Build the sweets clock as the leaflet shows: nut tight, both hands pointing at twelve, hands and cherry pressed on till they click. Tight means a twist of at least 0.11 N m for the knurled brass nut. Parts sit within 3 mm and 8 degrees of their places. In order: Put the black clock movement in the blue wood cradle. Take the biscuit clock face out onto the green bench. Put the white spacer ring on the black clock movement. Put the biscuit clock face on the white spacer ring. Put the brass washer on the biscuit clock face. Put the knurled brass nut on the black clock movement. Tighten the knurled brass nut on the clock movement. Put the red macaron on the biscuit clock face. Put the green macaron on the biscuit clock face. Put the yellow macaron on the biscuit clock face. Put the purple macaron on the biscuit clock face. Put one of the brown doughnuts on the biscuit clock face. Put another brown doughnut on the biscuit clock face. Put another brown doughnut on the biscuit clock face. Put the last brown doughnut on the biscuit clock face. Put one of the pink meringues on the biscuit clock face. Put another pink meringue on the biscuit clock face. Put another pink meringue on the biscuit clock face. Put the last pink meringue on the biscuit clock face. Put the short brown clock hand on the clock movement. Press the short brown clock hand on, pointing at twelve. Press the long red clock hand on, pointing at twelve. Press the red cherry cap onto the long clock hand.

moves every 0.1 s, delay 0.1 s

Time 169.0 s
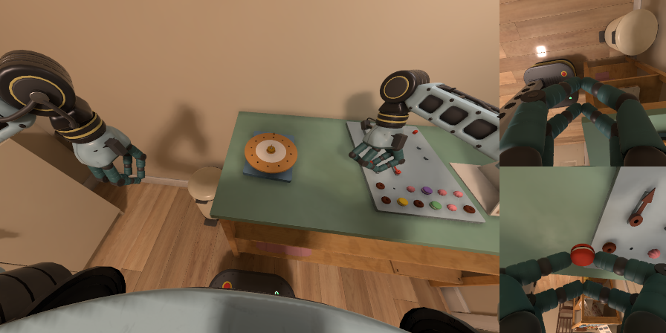C553 R583598324508592461598500520019t519482609i519518609m481506608r481494608e609547275 L426584308501600500528500596000t518505630i519492630m481492630r481505630e372549257

R470499522501458500500e470475527
R470499523501458500500
R469499524500458501500
R468499525500457501500
R467500525501457501500
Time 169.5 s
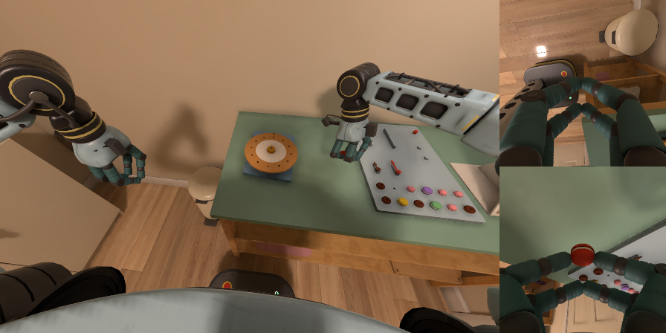C553 R572598333527592471574500568019t519482609i519518609m481506608r481494608e599540283 L426584308501600500528500596000t518505630i519492630m481492630r481505630e372549257

R467500525501457500500
R466500526501458500500e472496516
R465499526501458500500e472496515
R464499527501458500500e473496513
R464500527501457501500e475496511
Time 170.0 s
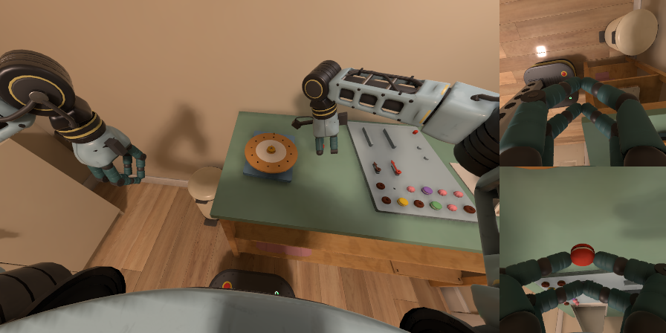C553 R557598345539592494516500599019t519482609i519518609m481506608r481494608e586539292 L426584308501600500528500596000t518505630i519492630m481492630r481505630e372549257

R463500527500457501500e476499510
R463500526500458501500e477500509
R462499526501458500500e479503508
R461499526501459500500e480505507
R459499526501461501500
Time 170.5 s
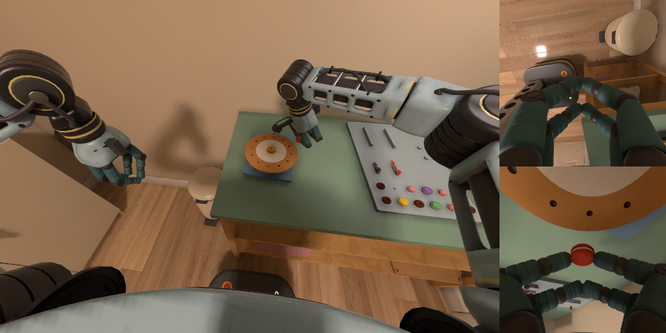C553 R541598357536592516457501590019t519482609i519518609m481506608r481494608e576539295 L426584308501600500528500596000t518505630i519492630m481492630r481505630e372549257

R458500526501465501500
R459500524501473501500
R463501521501481501500
R473502515
R484503508
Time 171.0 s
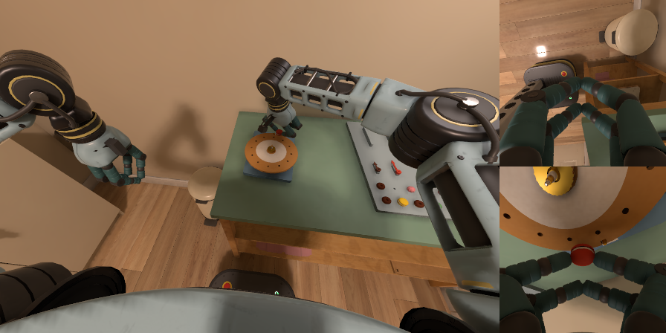C553 R525599367527592528427501569019t519482609i519518609m481506608r481494608e564542298 L426584308501600500528500596000t518505630i519492630m481492630r481505630e372549257

R493503503
hold
hold
R501500499501500500500
hold
hold
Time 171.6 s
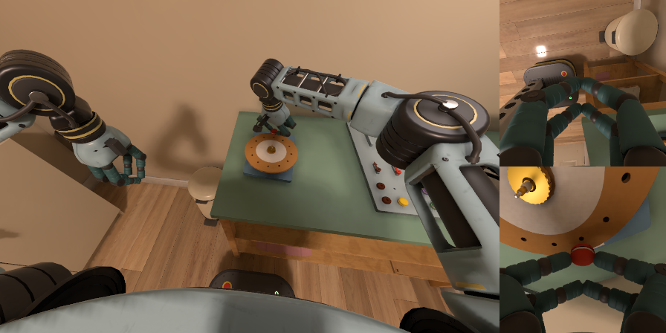C553 R523600368526592529427500568019t519482609i519518609m481506608r481494608e563543298 L426584308501600500528500596000t518505630i519492630m481492630r481505630e372549257

R502503499
R503506499
R503508499
R502508499
R501507499
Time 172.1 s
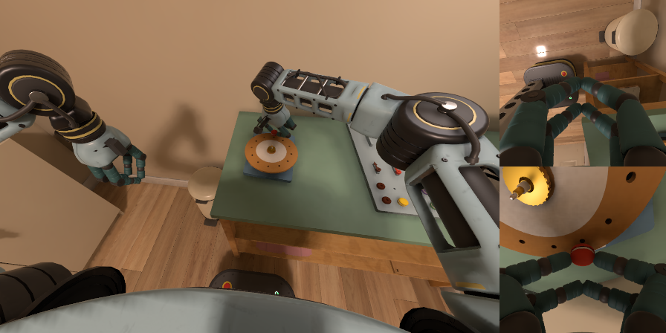C553 R523602369527592529427500568019t519482609i519518609m481506608r481494608e563544298 L426584308501600500528500596000t518505630i519492630m481492630r481505630e372549257

R501507499
R501506499
R501505499
hold
hold
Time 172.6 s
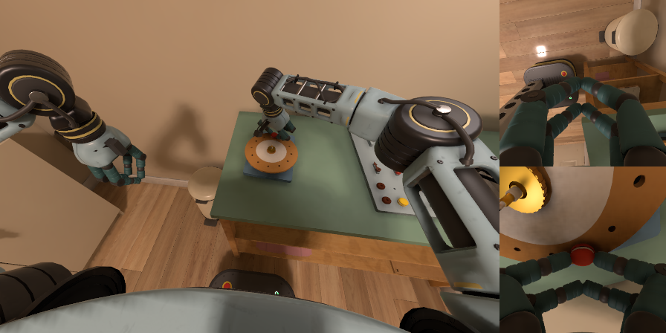C553 R524604369527592529427500568019t519482609i519518609m481506608r481494608e563545299 L426584308501600500528500596000t518505630i519492630m481492630r481505630e372549257

hold
hold
hold
R501500498
R502500498
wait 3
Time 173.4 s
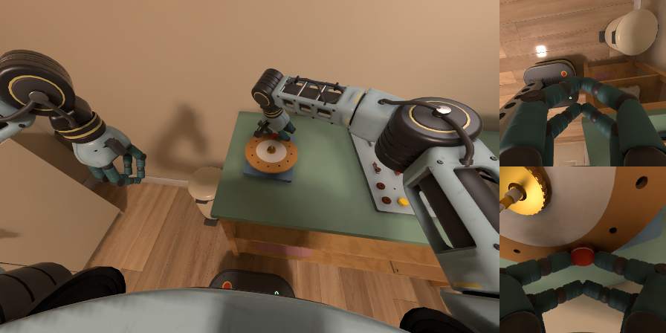C553 R524605368526592529427500568019t519482609i519518609m481506608r481494608e563545299 L426584308501600500528500596000t518505630i519492630m481492630r481505630e372549257

Rt500501499i500498499m500499499r500501499
Rt500499500i500499500m500499500r500499500
Rt500498500i500502500m500502500r500498500
Rt500496500i500504500m500505500r500496500
Rt500492502i500509502m500516500r500484500
Rt500492503i500510503m500517501r500483501
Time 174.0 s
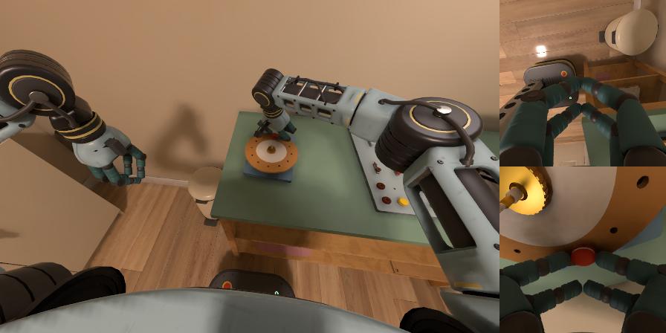C553 R524605368526592529427500568027t519478609i519522609m481512609r481488609e563545299 L426584308501600500528500596000t518505630i519492630m481492630r481505630e372549257

Rt500492504i500510504
Rt500494504i500508504m500507501
Rt500494503
hold
Rt500499500i500499500m500499500r500501500
Rt500503498i500495498m500496498r500504498
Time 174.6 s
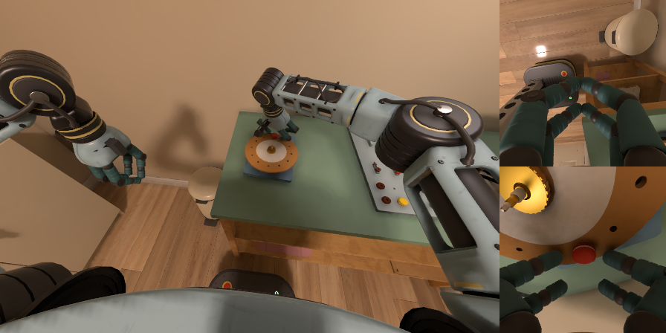C553 R524604369526592529427500568039t519472612i519528612m481525610r481475610e563545299 L426584308501600500528500596000t518505630i519492630m481492630r481505630e372549257

R501502500t500504498i500494497r500505498
L501499499
R501495499t500502499m500499500r500501500
R502486498i500500499m500501500r500498501
R512479492500499500500t500498501i500503501m500504502r500495502e515485496
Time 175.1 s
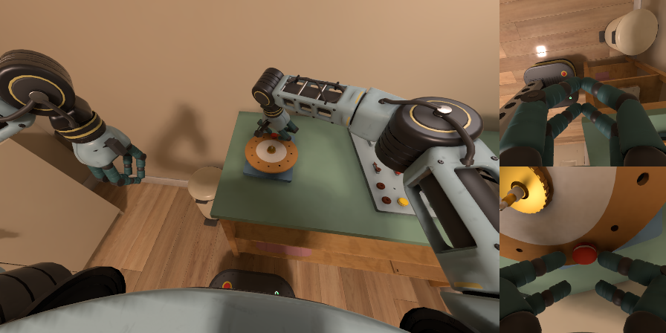C553 R524603368526592529427500568029t519477609i519522609m481522608r481479608e564545298 L426584308501600500528500596000t518505630i519492630m481492630r481505630e372549257

R528476483500497500500t500498501
R545481474500493500500
R558488467500487500500
R566494462499482500500i500501500
R571498458499478500500e582497452
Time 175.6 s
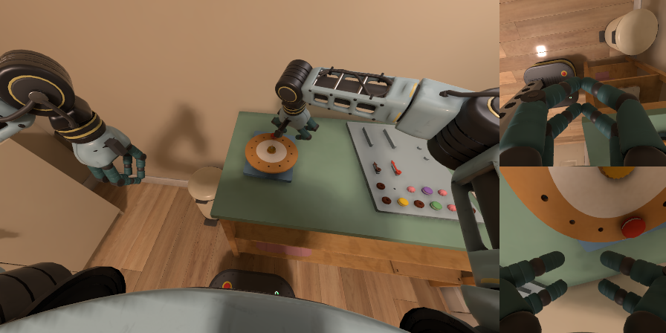C553 R541596359523592533418499558034t519475610i519525610m481525610r481475610e587539291 L426584308501600500528500596000t518505630i519492630m481492630r481505630e372549257

R574499455498475500500
R576500453498474500500
R574501454498474500500
R571501456499475500500
R566500459499477500500
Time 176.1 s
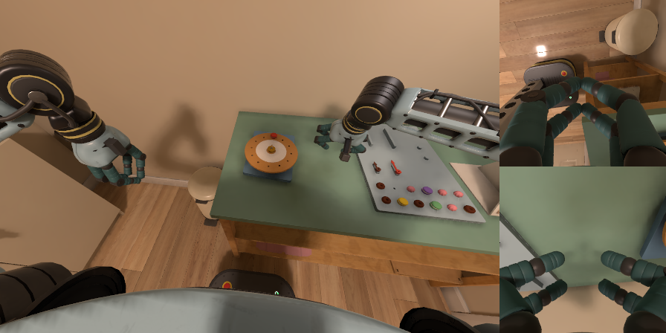C553 R570596342509592538403499525035t519475610i519526610m481525610r481475610e616542264 L426584308501600500528500596000t518505630i519492630m481492630r481505630e372549257

R561500461499478499500
R557500464499480499500
R555500465499481499500
R553500466499481500500
R552500467500482500500
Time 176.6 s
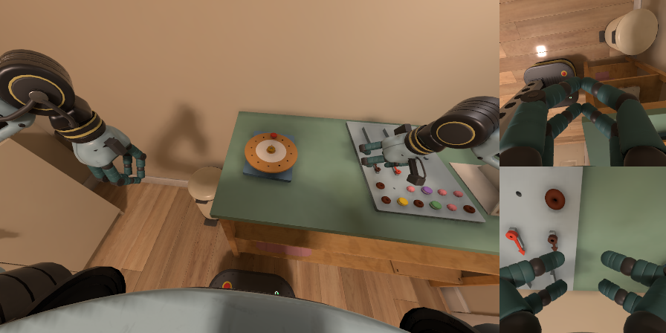C553 R594596327498592539400500496035t519475610i519526610m481525610r481475610e625550235 L426584308501600500528500596000t518505630i519492630m481492630r481505630e372549257

R551500468500482500500
R550500468500482500500
R551501467500483499500e494514463 Lm500504499
R552504467500484499500e494513469
R549512468500486499500e493513472
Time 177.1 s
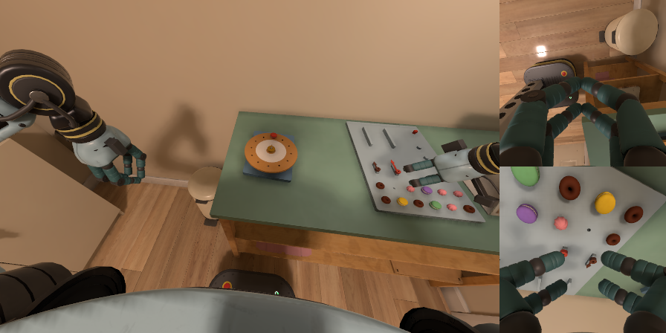C553 R615597314489592538404500471035t519475610i519526610m481525610r481475610e624555217 L426584308501600500528500596000t518505630i519492630m481492631r481505630e372549257

R542522472500489500500
R531527479499493500500
R518527487
R508519494
R502511497500500499500
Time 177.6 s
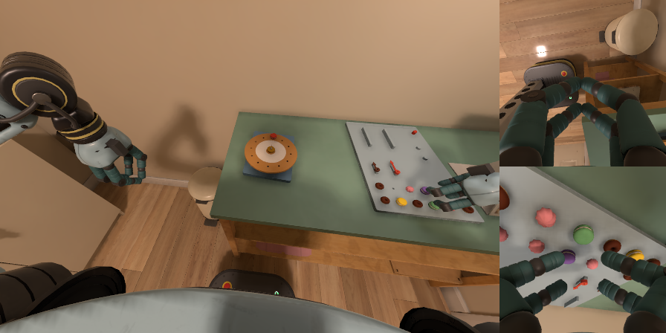C553 R627607306484592536408499461035t519475610i519526610m481525610r481475610e622558212 L426584308501600500528500596000t518505630i519492630m481492631r481505630e372549257

hold
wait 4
Lr500497498
R499499500
R498499500 Lm500503498
hold
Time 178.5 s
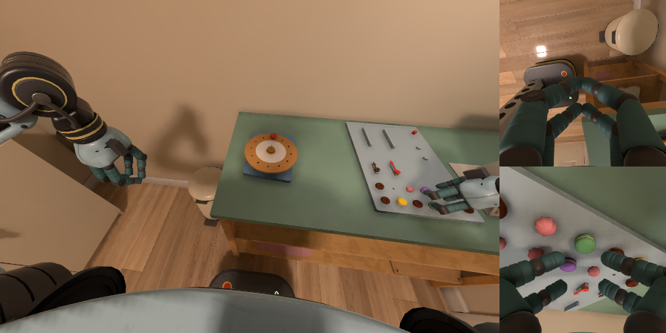C553 R627608306485592536408500462035t519475610i519526610m481525610r481475610e622558211 L426584308501600500528500596000t518505630i519492630m481493631r481506630e372549257

hold
hold
R498504499r500501500e500507500 Le501505503
R497509499t500502499i500497499m500497499r500503499
R498511499i500498499m500499499r500502499
R499510500i500497499m500498499r500502499
